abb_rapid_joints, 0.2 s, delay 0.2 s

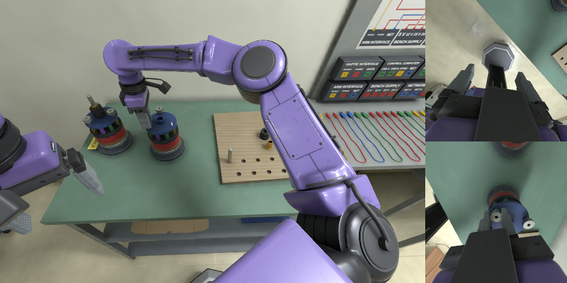R joints 119 15 54 62 -22 -97 2, 614 -121 174, 0 0 -100, 89 -45 0, 24. L joints 147 36 71 114 103 108 -145, 349 85 307, 0 0 -100, 0 -100 0, 94. Torso joints 678. Base. Head -34 49. Camera 115 -43 591, 55 -37 -75, -57 -83 0
T_ROB_R: MoveAbsJ [118.9,14.8,53.9,62.4,-22.4,-97.1,1.9], vmax, fine, tool0;
T_ROB_R: g_MoveTo 24.5;
T_ROB_L: MoveAbsJ [147.4,35.6,70.6,114.0,103.4,107.8,-144.7], vmax, fine, tool0;
T_ROB_L: g_MoveTo 94.0;
Set_torso [677.9];
Set_base [0.0,0.0,0.0];
Set_head [-34.4,48.6];

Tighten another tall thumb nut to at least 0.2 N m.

T_ROB_R: MoveAbsJ [124.8,9.4,41.0,62.3,-11.7,-91.4,51.2], vmax, fine, tool0;
T_ROB_R: g_MoveTo 13.3;
T_ROB_L: MoveAbsJ [147.4,35.5,70.7,114.0,103.4,107.8,-144.7], vmax, fine, tool0;
